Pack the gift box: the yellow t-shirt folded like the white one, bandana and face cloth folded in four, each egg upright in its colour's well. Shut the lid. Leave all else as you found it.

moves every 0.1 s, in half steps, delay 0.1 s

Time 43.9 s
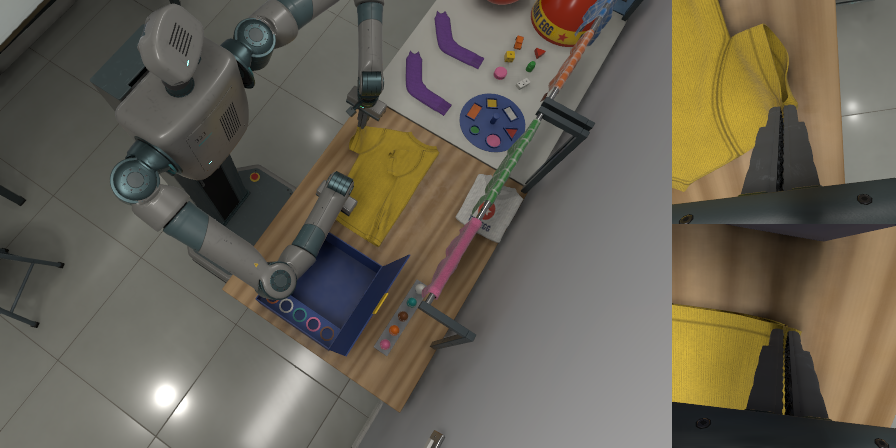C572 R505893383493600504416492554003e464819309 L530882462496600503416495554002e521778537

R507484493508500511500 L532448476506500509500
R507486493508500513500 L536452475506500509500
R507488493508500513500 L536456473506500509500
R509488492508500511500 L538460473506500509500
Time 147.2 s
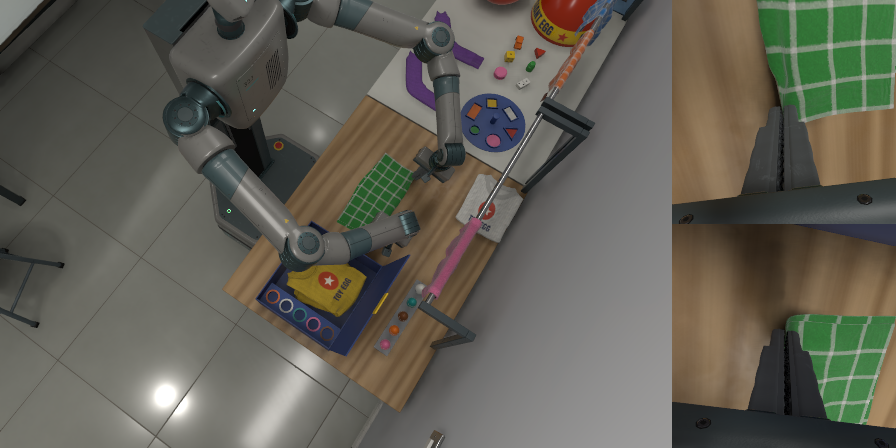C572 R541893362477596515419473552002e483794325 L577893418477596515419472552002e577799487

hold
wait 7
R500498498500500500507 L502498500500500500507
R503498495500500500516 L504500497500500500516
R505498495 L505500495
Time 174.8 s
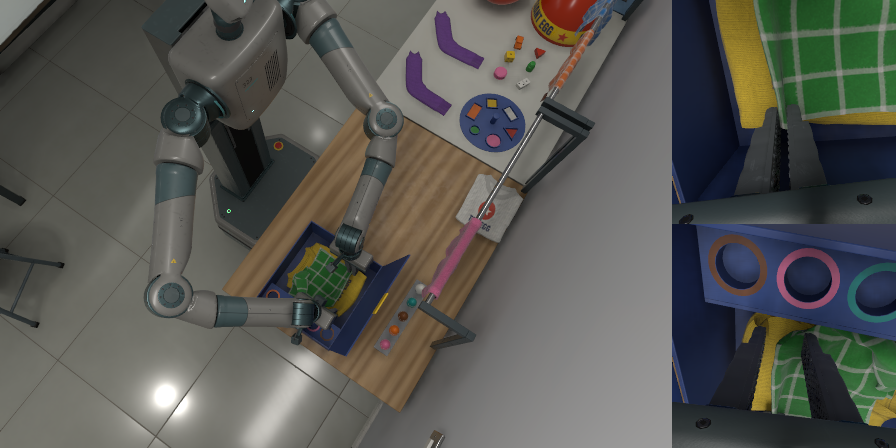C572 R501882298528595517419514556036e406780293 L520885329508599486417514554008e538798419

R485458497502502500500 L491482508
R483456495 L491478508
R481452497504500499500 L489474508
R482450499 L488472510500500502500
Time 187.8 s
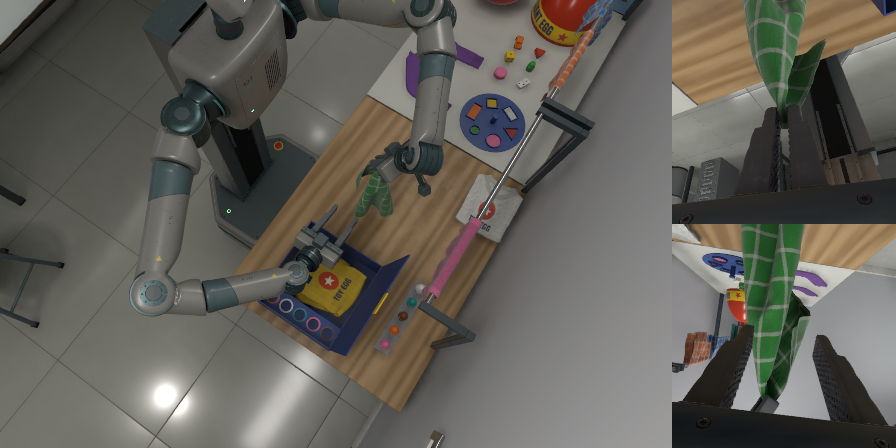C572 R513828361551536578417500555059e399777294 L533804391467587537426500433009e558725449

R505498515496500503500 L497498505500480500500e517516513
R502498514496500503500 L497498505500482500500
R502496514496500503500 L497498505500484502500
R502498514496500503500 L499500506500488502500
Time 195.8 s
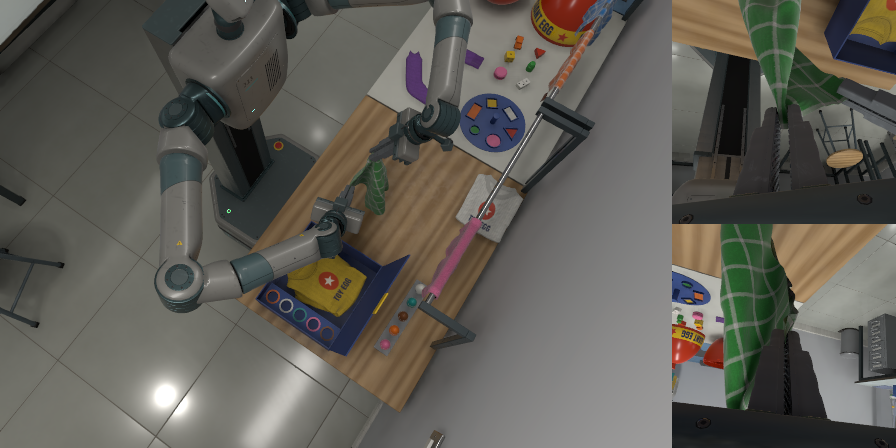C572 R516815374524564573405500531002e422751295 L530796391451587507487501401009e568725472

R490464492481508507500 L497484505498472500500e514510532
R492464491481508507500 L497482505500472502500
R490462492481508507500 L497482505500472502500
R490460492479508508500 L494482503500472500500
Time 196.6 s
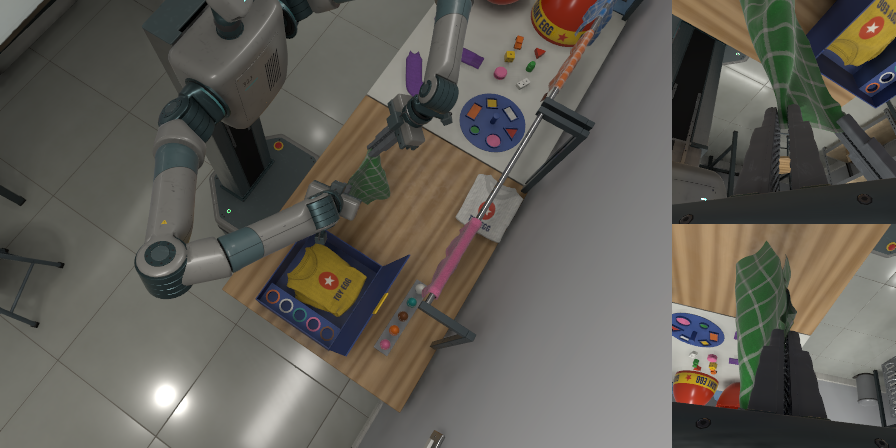C572 R513803370524581553409500541002e420731300 L529791391451587490521500402009e570722484

R493460495481508509500 L494482503500472500500
R493458497481508509500 L494484503500472500500
R493458497479510510500 L495484505498472500500
R496458499481510509500 L495482505498472500500e487472527
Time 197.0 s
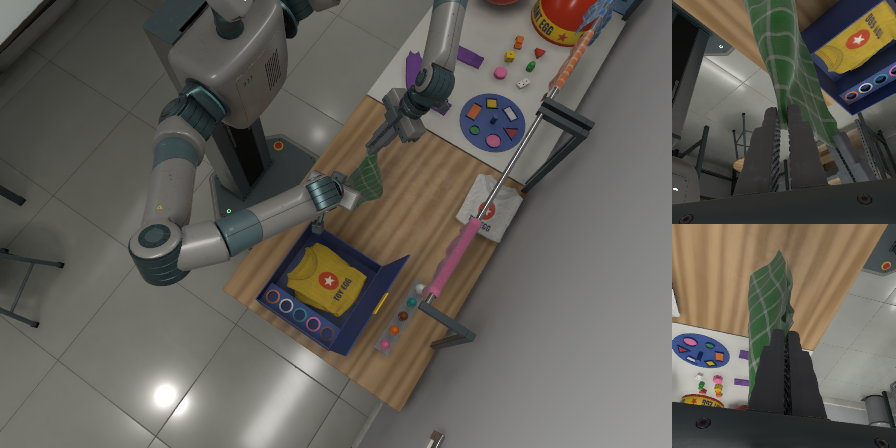C572 R512795368521589541411500546002e421720305 L528788392454587481539501408009e568718489

R496458499482510511500 L494482503500472500500e484470525
R496458499482508511500 L494482503500472500500e490480522
R496458499482508511500 L494482503500472500500e498494523
R498460500481508509500 L496484503500474500500e500496522
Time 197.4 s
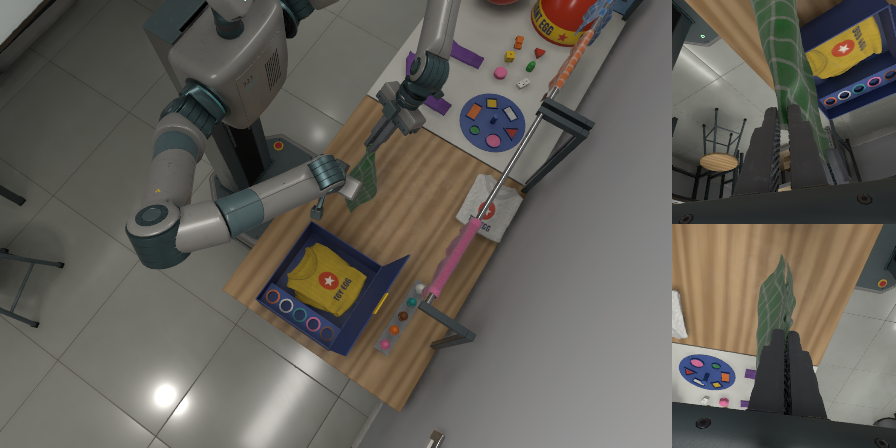C572 R511788367518594530414500551002e423711311 L527785392458587473554500416009e566713494

R498472502 L496488503500480500500e499496514
hold
hold
R498498498 L498498500
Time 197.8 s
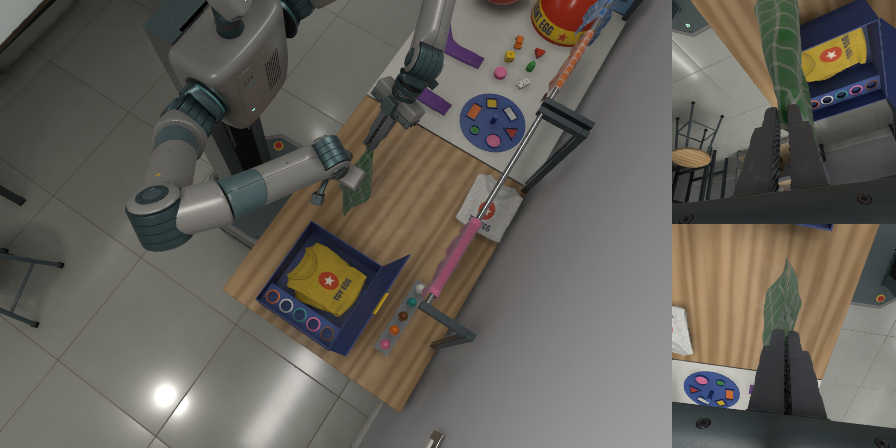C572 R511783367515597522416501554002e425704316 L527783392461587468564500423009e565711497

hold
hold
hold
hold
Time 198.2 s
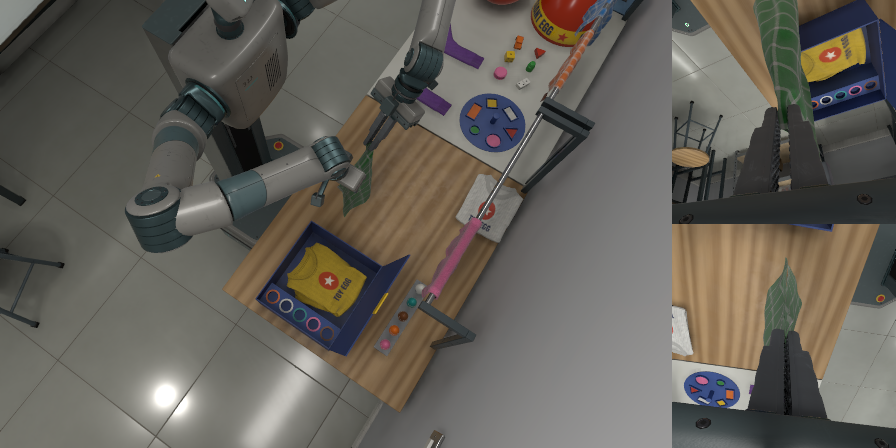C572 R511783367515596522416501554002e425704316 L527783392461587468564501423009e565711497

hold
hold
hold
hold
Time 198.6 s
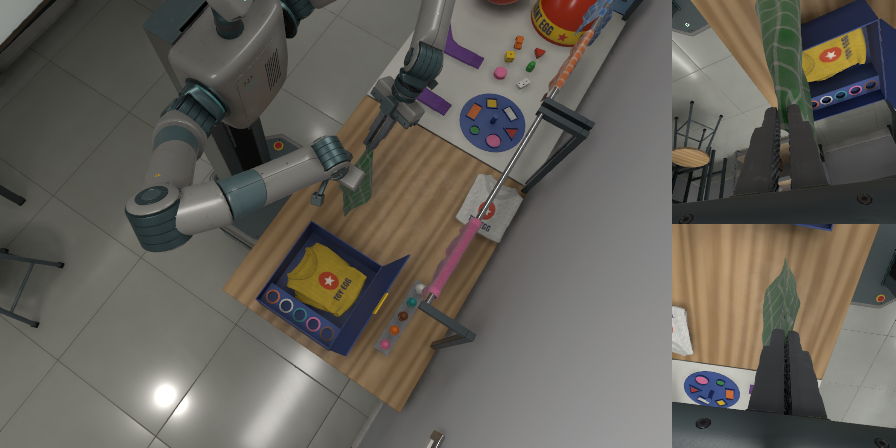C572 R511783367515597522416501554002e425704316 L527783392461587468564501423009e565711497

hold
hold
hold
R471496475 L471496475
R446492449 L446492449
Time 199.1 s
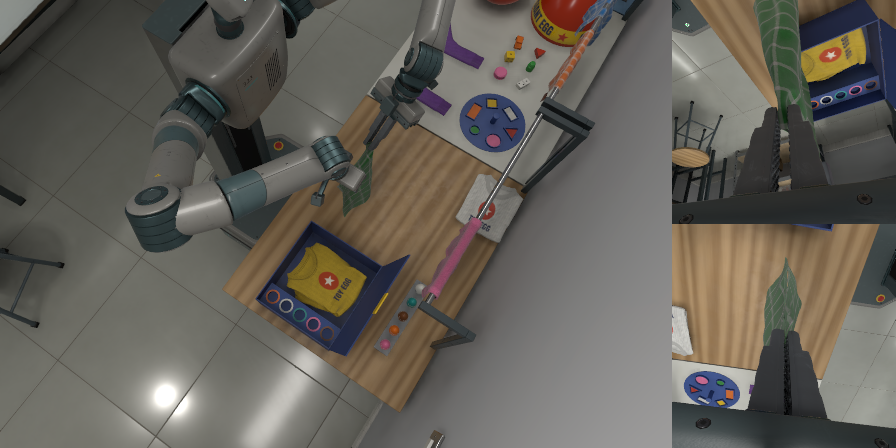C572 R511783367515597522416501554002e425704316 L527783392461587468564501423009e565711497

R426492428e413534467 L424492428
R419494421e411540467 L419492421
R420496425e416558462 L421494425
R424496426498500502500e420568462 L424496428
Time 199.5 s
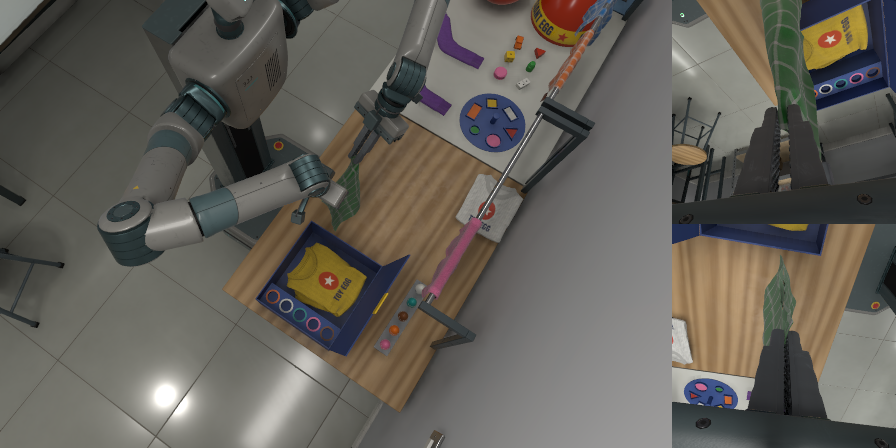C572 R499782355515596522416501554002e412709311 L515782380462587469564501423009e562708485

R424498426 L426498428
R423500424 L423500424e454486405
R419502423e417574476 L421502423500500498500
R419506421e421584478 L419504421
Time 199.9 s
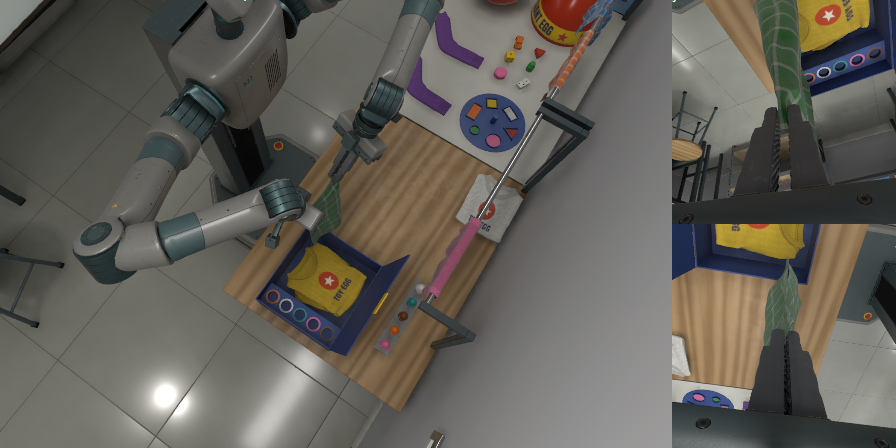C572 R486782342515596522416500554002e396721305 L502782367461587469564501423009e555705469

R421508425e428582482 L421508425501500496500
R429512431e435568491 L429510431
R444514449 L444514449502500498500
R459518467 L459518467
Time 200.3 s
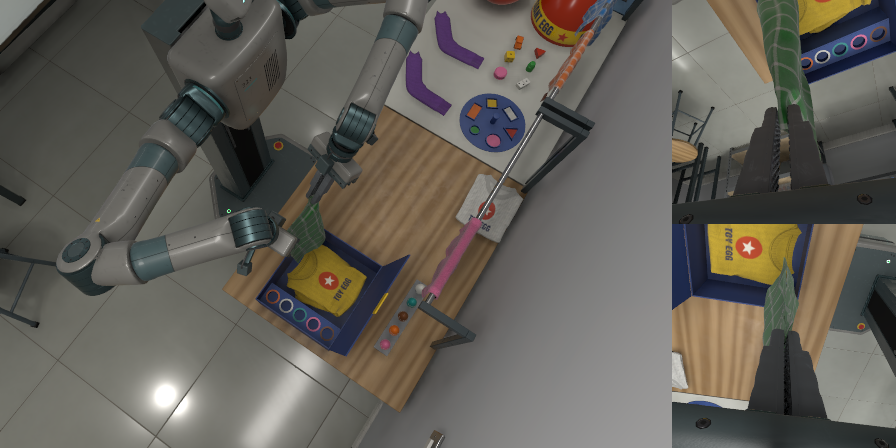C572 R473784328515596522416500554002e382735302 L489784353463588470564501423009e544703453

R475530484 L473530485500500498500
R482542493 L485542495500500498500
R487556498 L490556500
R490564500 L490564502502500498500
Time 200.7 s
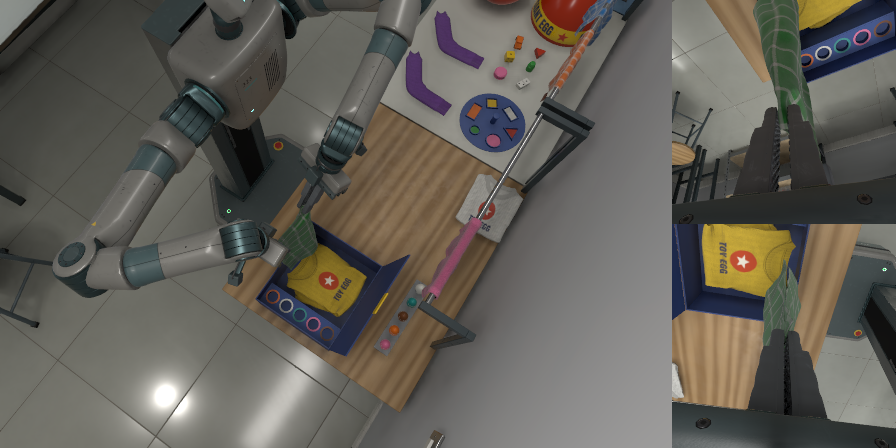C572 R468790325514597522416500554002e377742302 L484790350464589470564500423009e540704446

R492570501 L492570501
R494570503 L494572503
R498568502 L498570502500500498500e497524472
R502564502 L503566504
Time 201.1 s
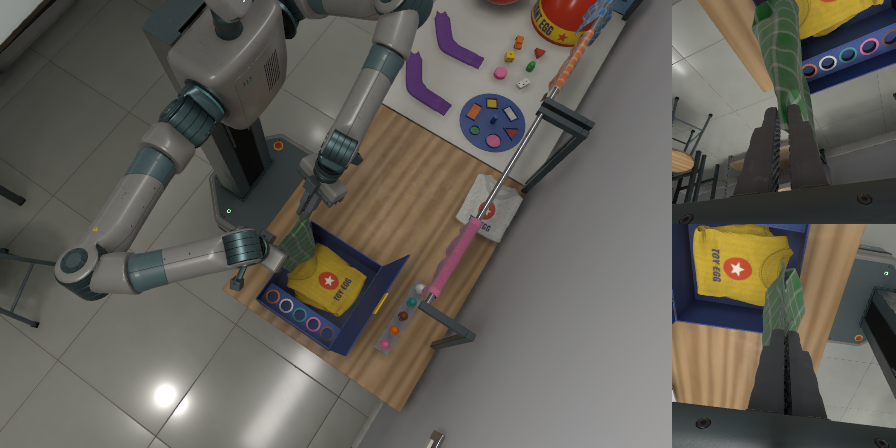C572 R467802325514597522416500554002e374748301 L483802349465589471564500423009e540708441

R506560499497500496500 L506560501499500496500
R508556497 L510556498499500494500
R513552494495502495500 L513552494499500492500
R515548491495502495500 L517550491497500492500
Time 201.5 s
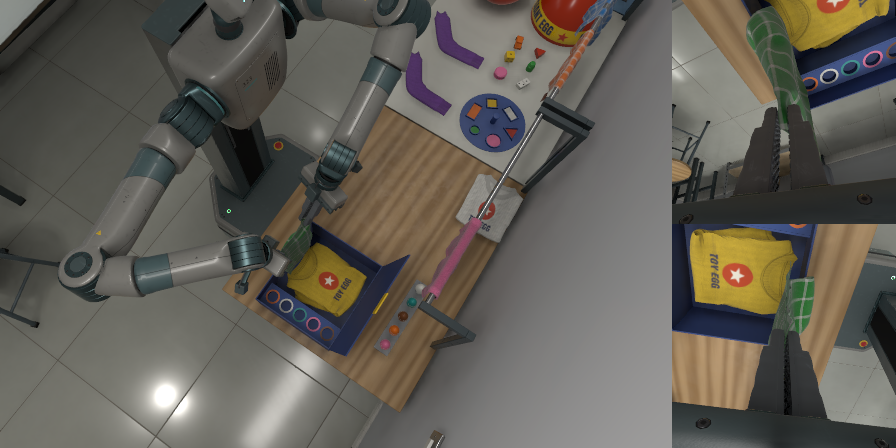C572 R468812324515597521416501554002e374752300 L484812349466590471564499423009e539711437

R521542490495502493500 L521542490497500492500
R524534488497500492500 L524536488497500492500
R530526485495500493500e515512493 L530526485496500491500
R535520480495500493500e517512491 L535520480496498491500
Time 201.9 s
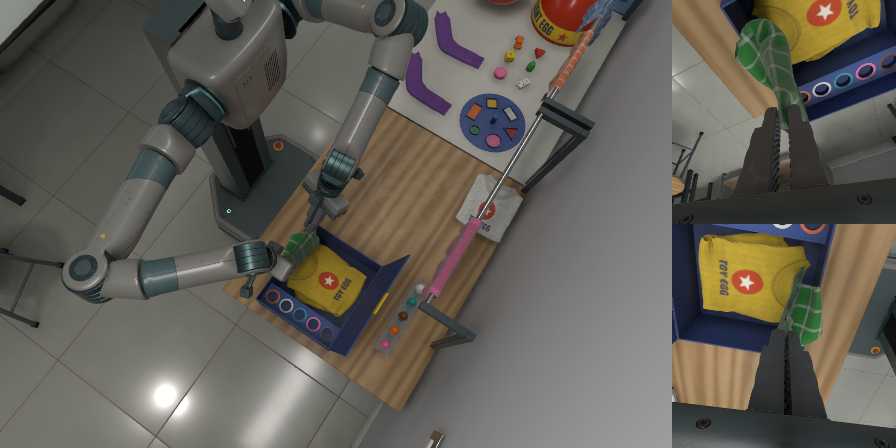C572 R472820321519596519416506555002e375754300 L488820346471591470564495423009e538714434

R544516474494500491500e527504491 L542516476496500489500
R549514469494500489500 L550514471494498489500
R550514471494500489500 L550516471494500489500
R548514471492500489500 L550516473494500489500
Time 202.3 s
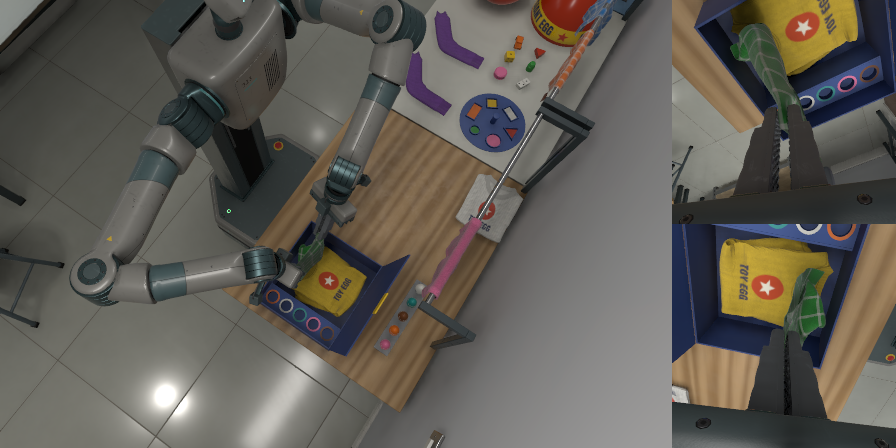C572 R479824316524596516417512554002e379755298 L495824341476591467564489424009e537716432

R544518474492500491500 L544518476496500489500
R542520474492500491500 L544520476494500489500e493516481
R542524474494502489500 L542524476494498489500
R540526476494502489500 L542528476494498489500
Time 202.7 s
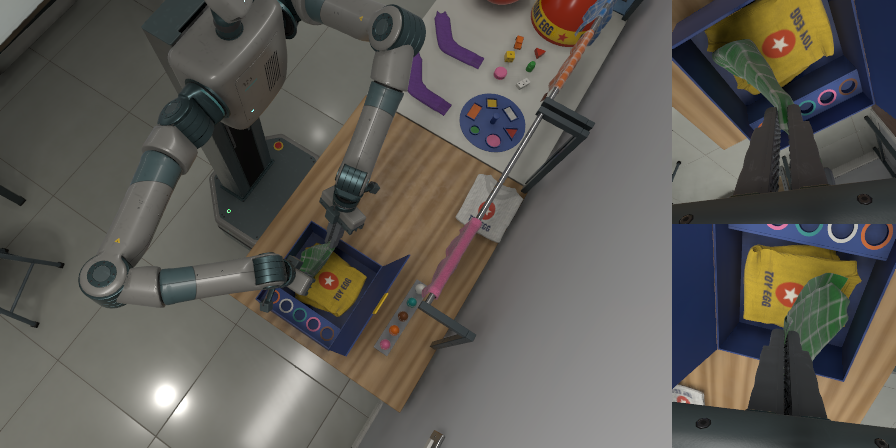C572 R487827311528595512417518553002e383754297 L503827336482592464563483424009e537719430

R539528477494500491500 L537528477496500489500
R535528480492500491500 L535528480496500491500
R533530480492500491500 L533528482496500491500
R533532482494500491500 L533532482496498491500
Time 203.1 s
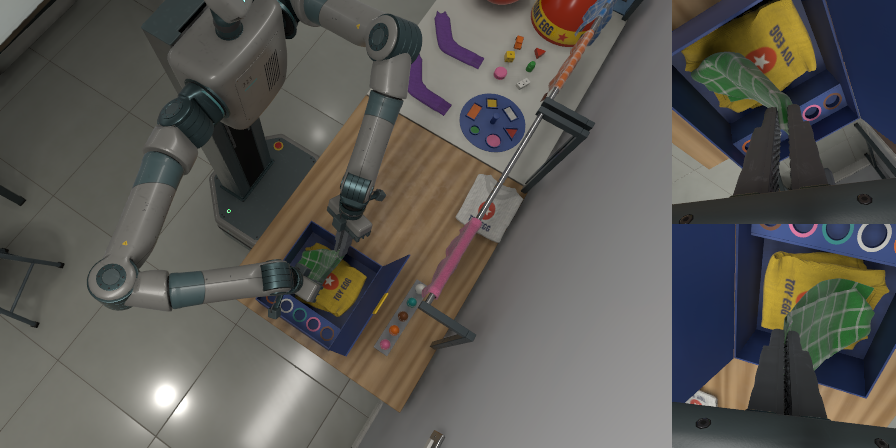C572 R494833307534594509419524553002e387755296 L510833332487592462562477425009e536721426

R533534482495500493500e530500495 L533534482496498491500
R531534480495500493500 L531536482496498491500
R529534483495500493500 L530536485496500491500
R526532485495502493500 L526534487497500492500e507538484
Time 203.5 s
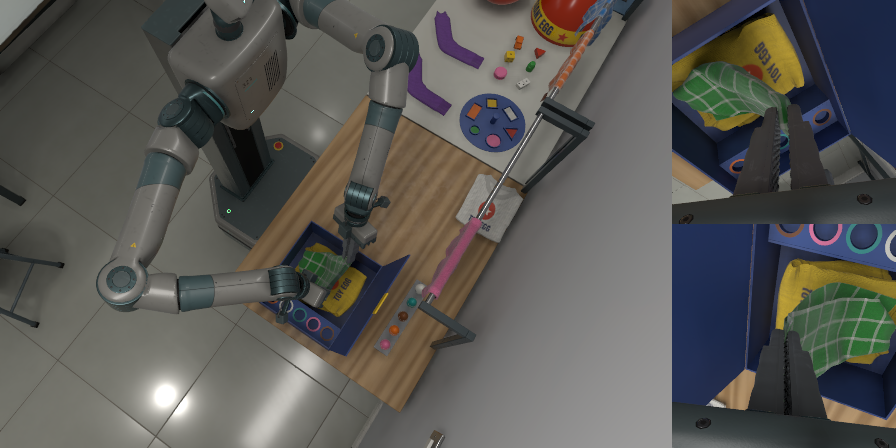C572 R500839303538592506420529552002e391756295 L516839328492591460561473426009e535725423

R520532488 L523530490497500494500e519544491
R519530491497500496500 L519530493497500494500e525550493
R517528493497500496500 L517528493e521548494
R515526493 L515526493e517544495
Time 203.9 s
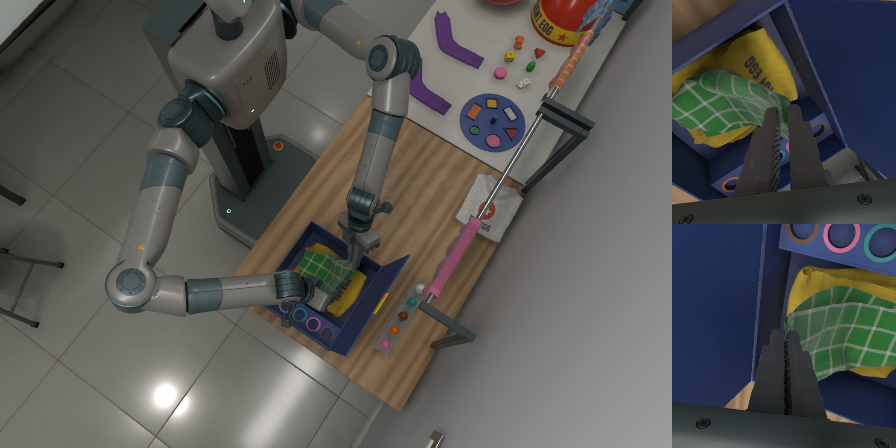C572 R504845301540591505421532552002e395757294 L519845326495591459560469426009e536731421

R509524494 L513524496e515542495
R509520494498500498500 L509522496498500498500e513538496
R508518497 L508520499e513538496
R506516499e508518497 L506518499e514536498
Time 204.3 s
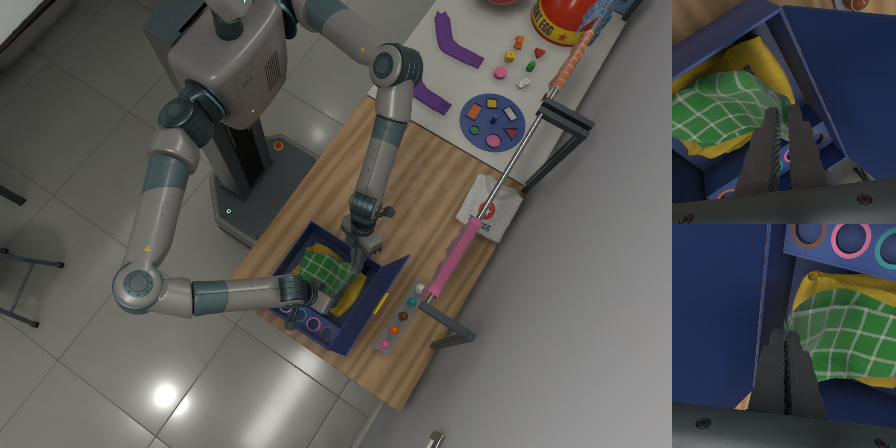C572 R506849299541591504421534551002e398758294 L522849324496591458559468426009e539737421

R502512502500500498500 L504512501500498498500e510528498
R500504502 Le506520497
hold
L497496505
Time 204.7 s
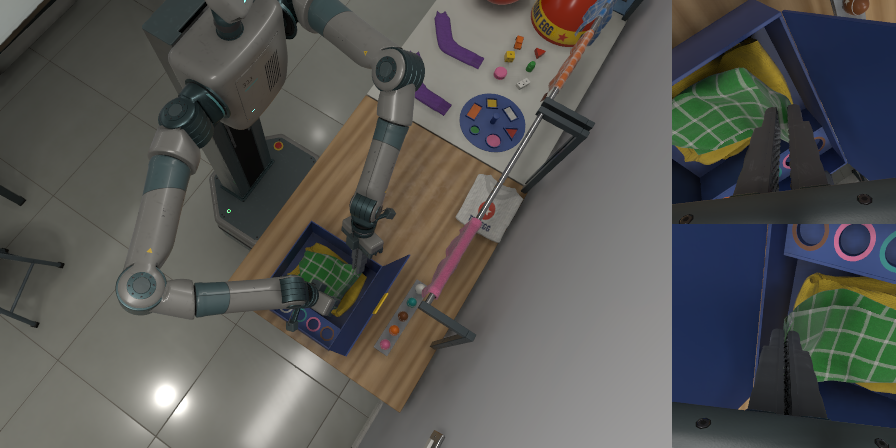C572 R507852299542591504421534551002e398761294 L523852324497591458560468427009e541741421

hold
hold
hold
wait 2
R488468510501500504500 L490468510501502504500
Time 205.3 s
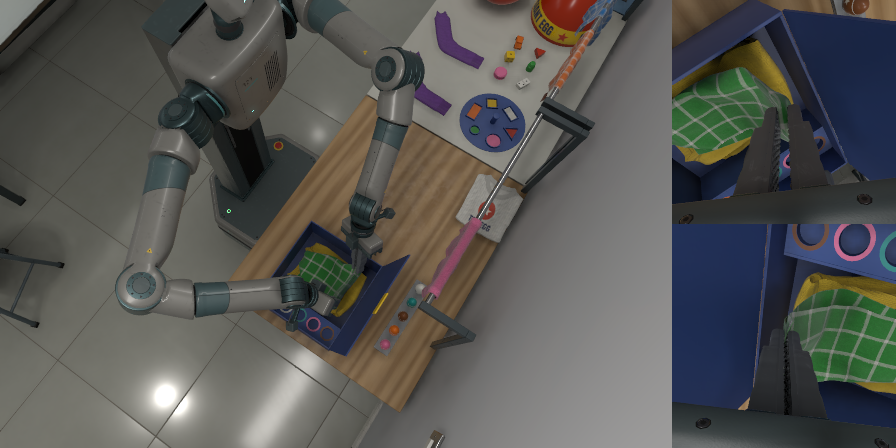C572 R507852299542591504421534551002e398761294 L522852324497591458560468427009e540741421

R477438516503500508500 L479438518503502508500
R468412524506500509500 L470414524504502511500
R464408527506500511500 L463408529506500513500e518466531
R461410529506500511500 L459410530504500513500e515466530
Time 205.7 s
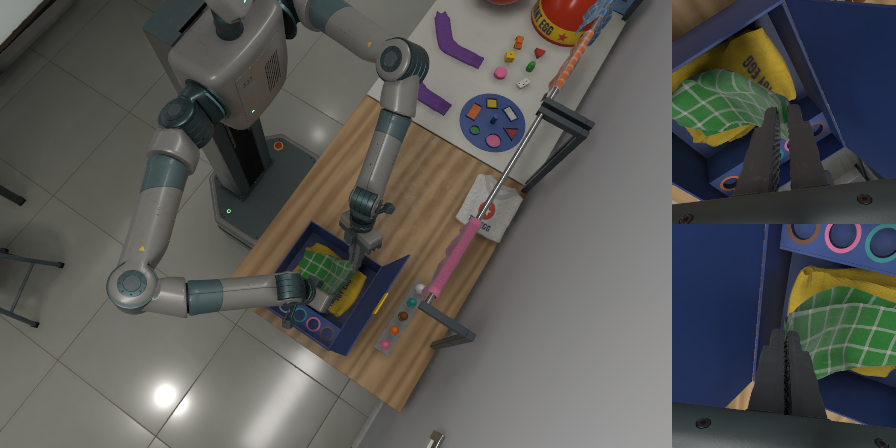C572 R503842301539592506420530552002e395759294 L519842326493591459560471426009e543737424

R460410527506500511500 L458410528504500513500e511464528
R457410530508500511500 L457412530504502513500e514468530
R455410532508500511500 L455410532504502513500e511468528
R451408535508500511500 L451408535505502515500e510466531
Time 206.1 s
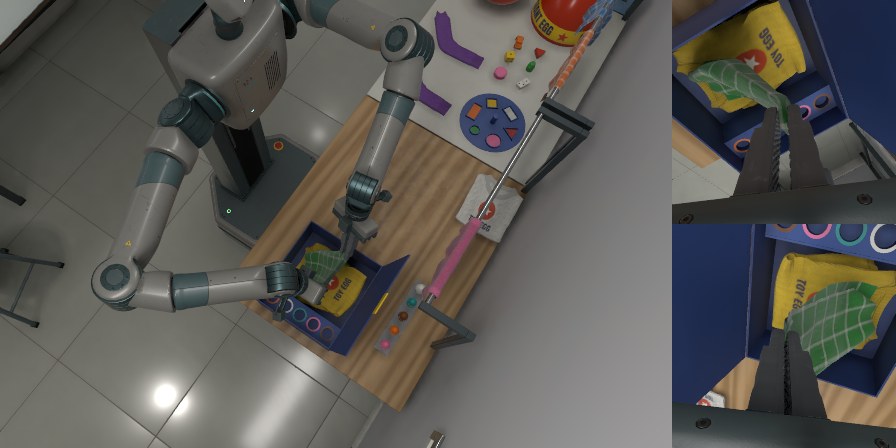C572 R496827306533594509419523553002e390755296 L512827331486591462562478425009e545729430

R446406538508498513500 L447406536505502515500e507466529
R442404539508498513500 L442404539505502515500
R438402540506500513500 L438404540505502515500
R436408540506500513500e475478510 L436410542505500515500
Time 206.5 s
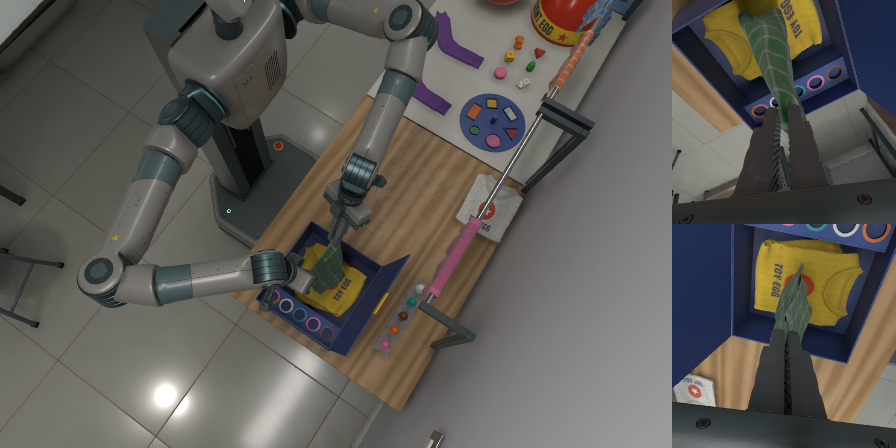C572 R487811311527595514417516554002e384751297 L503811336478591464563486424009e546721436

R436414542506500511500e477482510 L436416542505500515500
R438426542506500511500e477482510 L436428542504500513500
R438438542506500509500 L438436540502502512500
R438446540506500509500 L438446542502502512500
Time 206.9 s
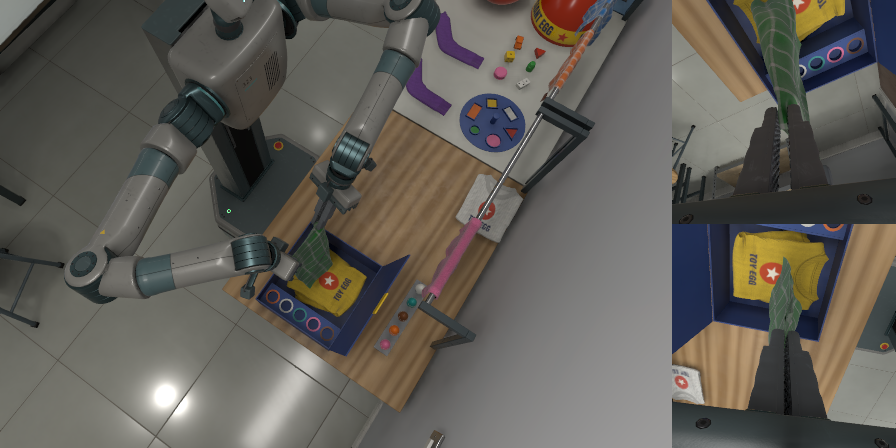C572 R476797318521596517417509555002e379748299 L492797343470589466564493424009e546715441

R438452540506500509500 L438450542502500512500
R438456540506498509500 L438456542502500510500
R440460539505498507500 L440460539502500510500
R444466538503500506500 L442466539e488476510
